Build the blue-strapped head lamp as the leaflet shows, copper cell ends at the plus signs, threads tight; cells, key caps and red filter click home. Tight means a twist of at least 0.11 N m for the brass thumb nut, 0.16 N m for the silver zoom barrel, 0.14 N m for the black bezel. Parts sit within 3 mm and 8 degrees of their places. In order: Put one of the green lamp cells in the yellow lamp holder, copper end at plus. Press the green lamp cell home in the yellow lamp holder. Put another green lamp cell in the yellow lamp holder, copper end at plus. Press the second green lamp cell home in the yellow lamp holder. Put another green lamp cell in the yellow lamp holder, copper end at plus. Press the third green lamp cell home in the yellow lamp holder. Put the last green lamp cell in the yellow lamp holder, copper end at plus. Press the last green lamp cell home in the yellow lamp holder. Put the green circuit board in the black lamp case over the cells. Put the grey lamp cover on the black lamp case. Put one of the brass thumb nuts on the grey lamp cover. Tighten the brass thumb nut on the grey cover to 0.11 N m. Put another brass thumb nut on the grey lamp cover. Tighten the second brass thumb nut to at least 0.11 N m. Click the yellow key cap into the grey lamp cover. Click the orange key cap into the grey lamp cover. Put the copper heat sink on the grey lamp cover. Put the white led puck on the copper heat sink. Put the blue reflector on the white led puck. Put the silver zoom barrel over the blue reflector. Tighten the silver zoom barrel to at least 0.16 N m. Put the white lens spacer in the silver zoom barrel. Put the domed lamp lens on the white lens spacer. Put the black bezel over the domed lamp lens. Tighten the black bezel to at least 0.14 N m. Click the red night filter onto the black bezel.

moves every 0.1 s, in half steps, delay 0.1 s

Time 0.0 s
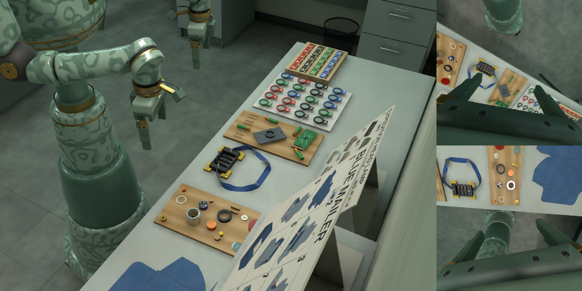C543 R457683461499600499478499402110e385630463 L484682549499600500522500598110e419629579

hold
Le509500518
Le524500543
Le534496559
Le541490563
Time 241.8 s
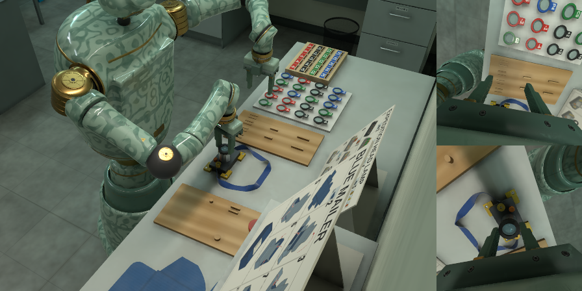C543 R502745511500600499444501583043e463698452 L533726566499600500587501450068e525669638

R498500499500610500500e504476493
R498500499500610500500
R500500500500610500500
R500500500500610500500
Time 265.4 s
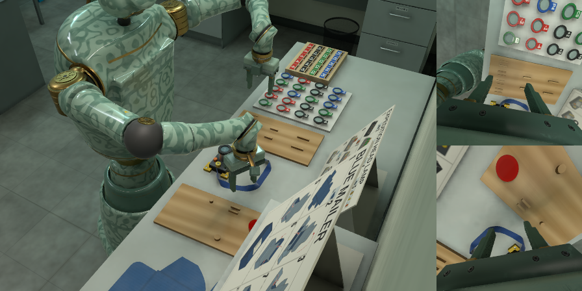C543 R517744463499600500412499452061e455666435 L533726566499600500587501450068e525669638

R532522399
R529528407
R524528432
R515526461
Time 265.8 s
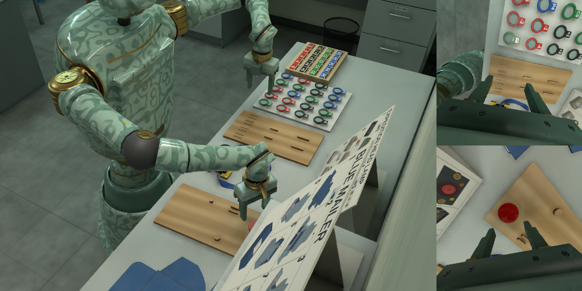C543 R523750443500600500412500452061e454674434 L533726566499600500587501450068e525669638

R507514483
hold
hold
hold
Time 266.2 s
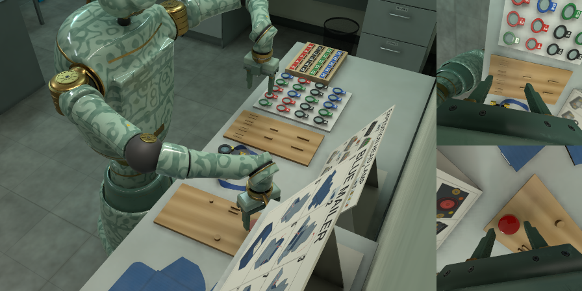C543 R524752441500600499412500452061e455675435 L533726566499600500587501450068e525669638

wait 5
R499500502
hold
hold
hold
R500512500
R499526502
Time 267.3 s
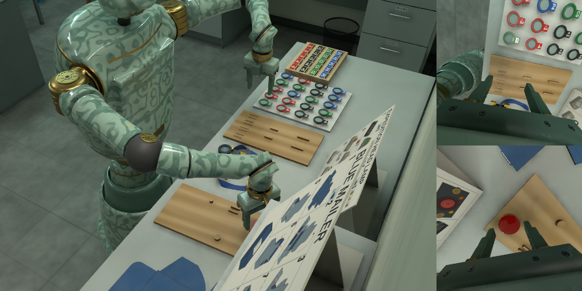C543 R524752441500600499412500452061e455676435 L533726566499600500587501450068e525669638

R499526502
R500516500
R500508500500500500500
hold
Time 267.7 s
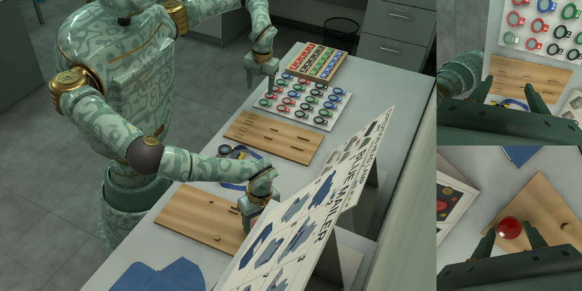C543 R524757441500600499412500452061e456679436 L533726566499600500587501450068e525669638

hold
R498498499500500500493
hold
hold
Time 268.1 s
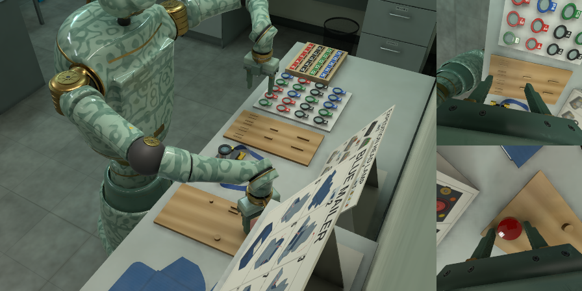C543 R524757441500600500412500452054e456679436 L533726566499600500587501450068e525669638

hold
R499498502500500500497
hold
hold
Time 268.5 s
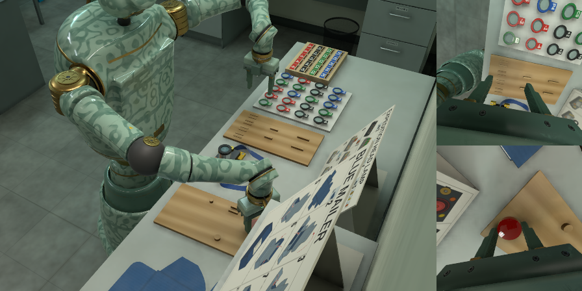C543 R524757441500600500412500452051e456679436 L533726566499600500587501450068e525669638

R498500499500500500496
hold
R500500500500500500490
hold
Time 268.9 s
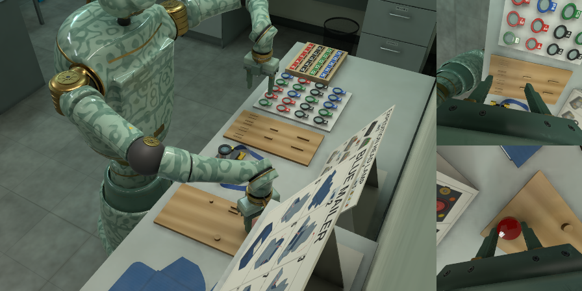C543 R524757441500600500412500452048e456679436 L533726566499600500587501450068e525669638

hold
hold
R498494499
R497484503
R493468523
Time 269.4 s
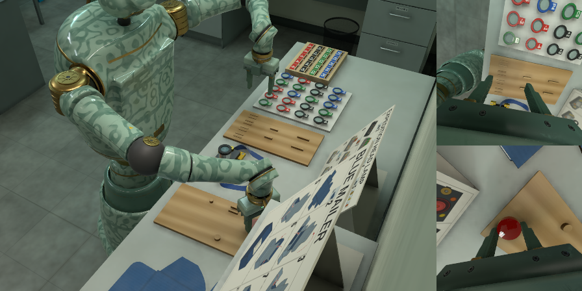C543 R524756441500600500412500452048e455678436 L533726566499600500587501450068e525669638

R484454550
R474452576
R467458597
R464466606
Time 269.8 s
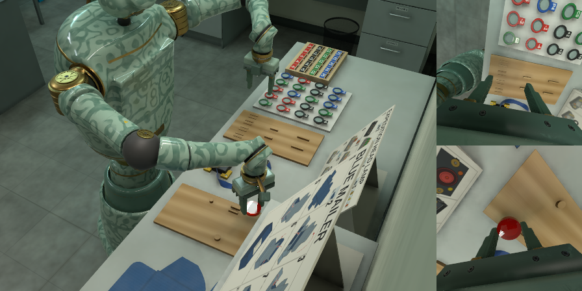C543 R519746457501600499412500452048e454670434 L533726566499600500587501450068e525669638

R465470611e515458519
R464476613
R463480612
R463484612
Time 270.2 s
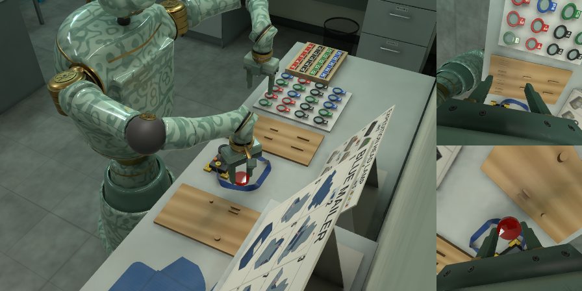C543 R512741481501600499412500452048e458661439 L533726566499600500587501450068e525669638

R463488612
R465494611
R468500601
R474508576
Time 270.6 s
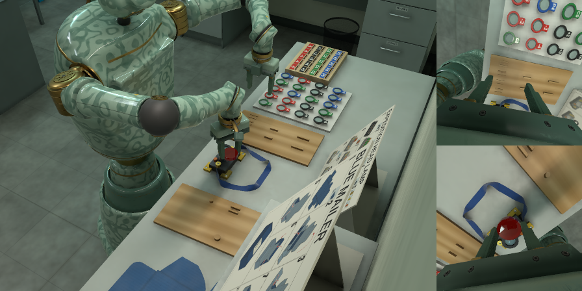C543 R505740505500600499412500452048e466657451 L533726566499600500587501450068e525669638

R483514547
R491512522
hold
hold
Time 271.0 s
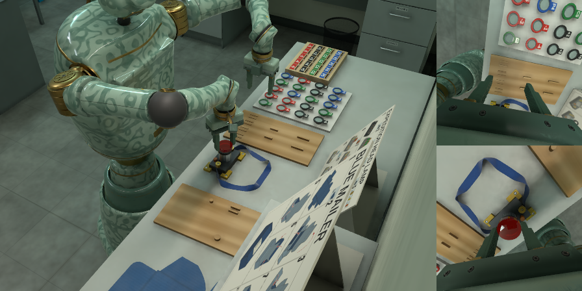C543 R503742511500600500412500452048e468658455 L533726566499600500587501450068e525669638

R500498500
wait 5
R498500499
R498504499
R498508499
R500508500
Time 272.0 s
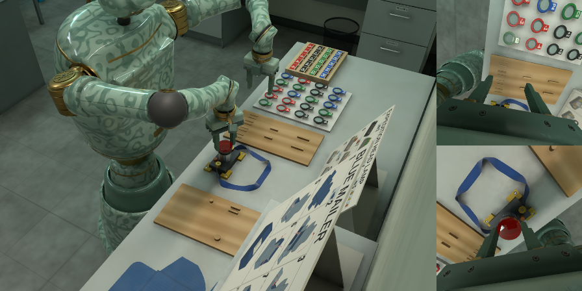C543 R503742511500600500412500452048e468659455 L533726566499600500587501450068e525669638

R500508500
R498510499
hold
hold
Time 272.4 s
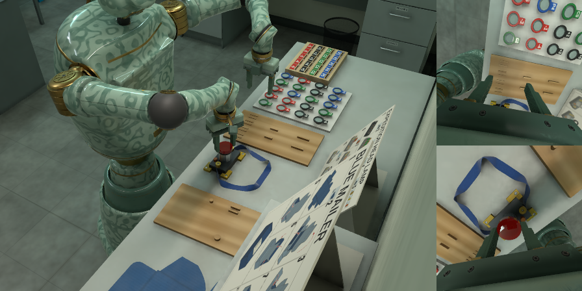C543 R503743511500600500412500452048e468659455 L533726566499600500587501450068e525669638

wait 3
R500500500
R500494500
R500492500
hold
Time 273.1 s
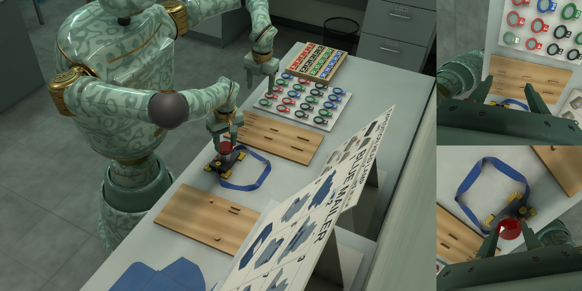C543 R503743511500600500412500452048e468658455 L533726566499600500587501450068e525669638

hold
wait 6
R497500501
R496500501
R497504501
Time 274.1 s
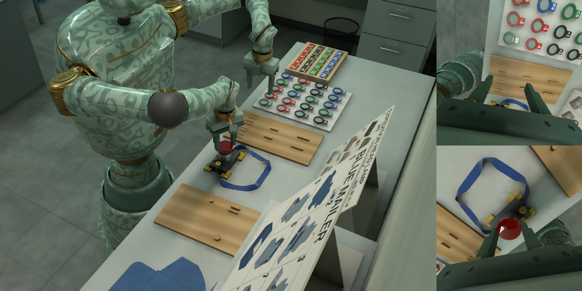C543 R503742511500600500412500452048e468658455 L533726566499600500587501450068e525669638

R498506499
R498508499
R500508500
R500506500
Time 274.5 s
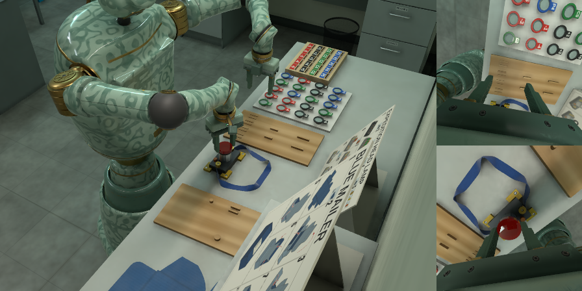C543 R502744511500600500412500452048e468660455 L533726566499600500587501450068e525669638

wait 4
R498504499
R498510499
R498514499
R498516499
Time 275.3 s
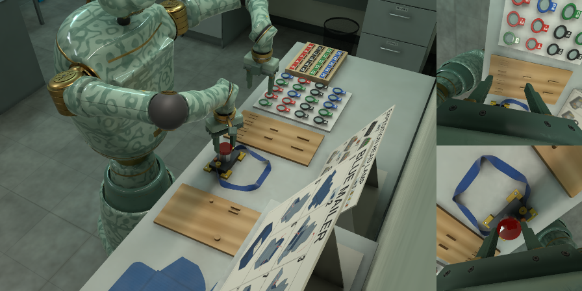C543 R502745511501600500412500452048e468660455 L532726566499600500587501450068e525669638

R498518499
R500516500
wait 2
R500510500
R500506500
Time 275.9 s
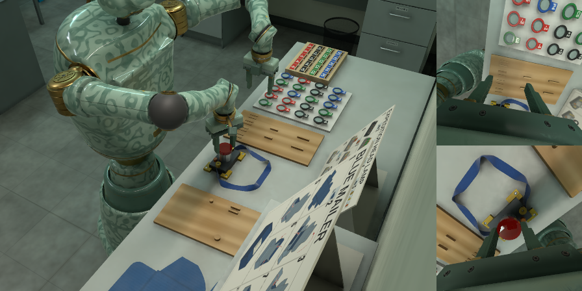C543 R502745511501600499412500452048e469660455 L532726566499600500587501450068e525669638

R500500500
R500496500
hold
hold
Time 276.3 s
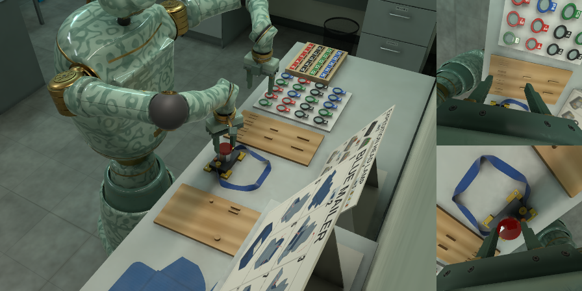C543 R503745511500600500412500452048e469660455 L533726566499600500587501450068e525669638

hold
hold
R498496499
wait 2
R499498502
R499500502
R498500499
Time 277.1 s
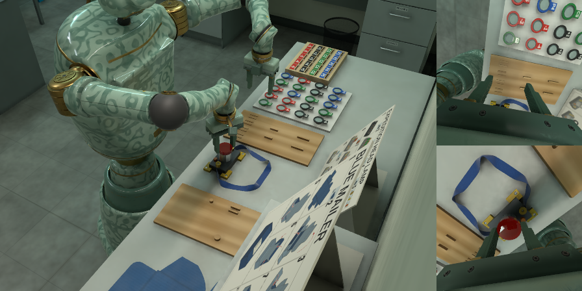C543 R503745511500600500412500452048e469660455 L533726566499600500587501450068e525669638

R498500499500500500510
R498500499500502500506
hold
R500500500500500500500
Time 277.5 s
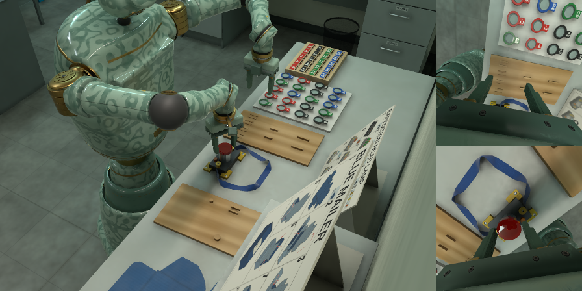C543 R502745511501600500412500452054e468660455 L533726566499600500587501450068e525669638

hold
hold
R497486501
R497472497
R488456479
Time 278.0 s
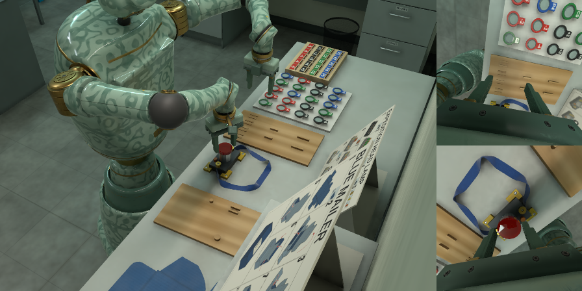C543 R502742511501600500412500452054e468658454 L533726566499600500587501450068e525669638

R475444459
R458444432
R446448412
R439458401e414476414
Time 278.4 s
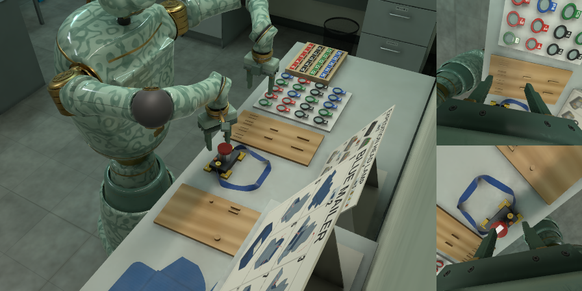C543 R494730497501600500412501452054e456648441 L533726566499600500587501450068e525669638

R438466397e406488418
R437474394e398496424
R436480396
R436488396
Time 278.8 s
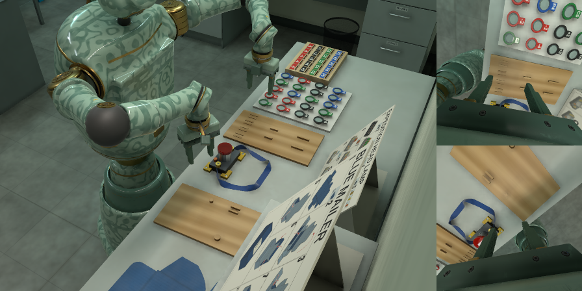C543 R481724474501600500412501452054e433647424 L533726566499600500587501450068e525669638

R440496404
R454508427
R469516452
R484512476
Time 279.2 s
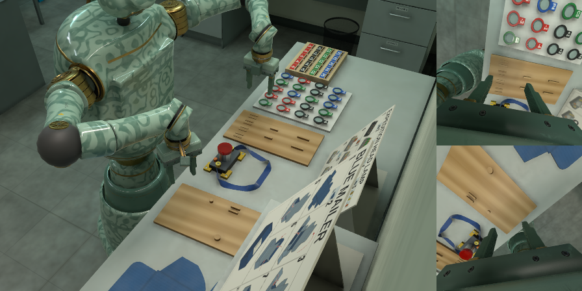C543 R471725458501600500412501452054e415652416 L533726566499600500587501450068e525669638

hold
hold
hold
hold
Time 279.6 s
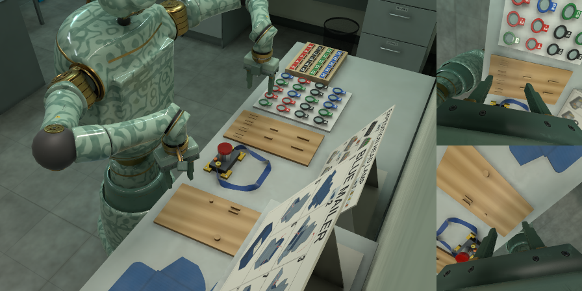C543 R470726457500600500412500452054e414652416 L533726566499600500587501450068e525669638

R500500500
hold
hold
hold
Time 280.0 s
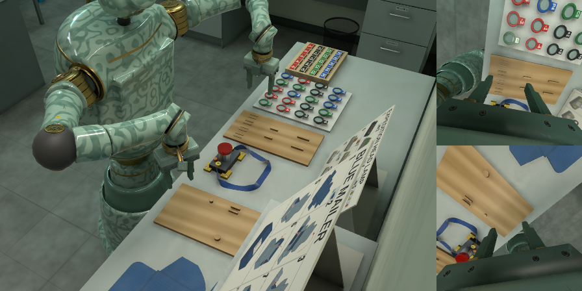C543 R470726457500600500412500452054e414652416 L533726566499600500587501450068e525669638

hold
hold
hold
hold
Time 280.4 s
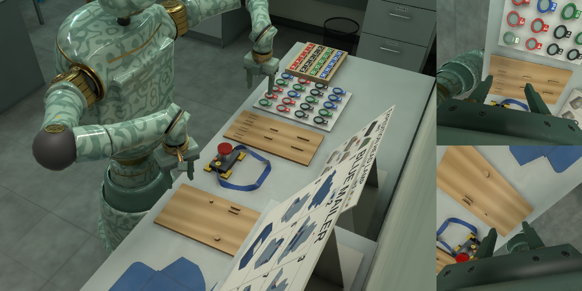C543 R470726457500600500412500452054e414652416 L533726566499600500587501450068e525669638

done
